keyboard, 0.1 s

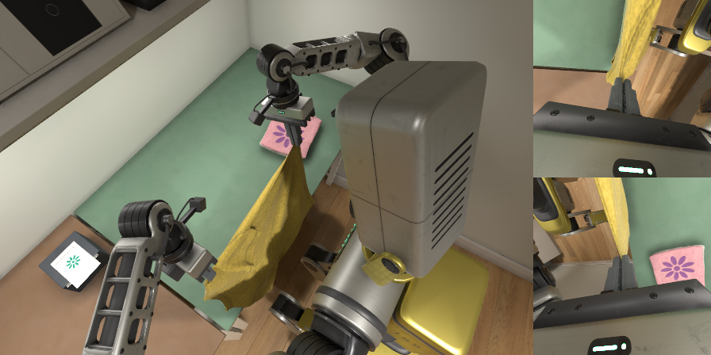R 65 543 433, 26 95 -17, -80 31 52, 2. L -133 579 115, 27 95 -18, 79 -32 -52, 2. Base. Camera 1595, -2 86 51, 100 2 0

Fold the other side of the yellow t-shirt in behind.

R> a11 f4 w8 x2 L> a10 f3 w6
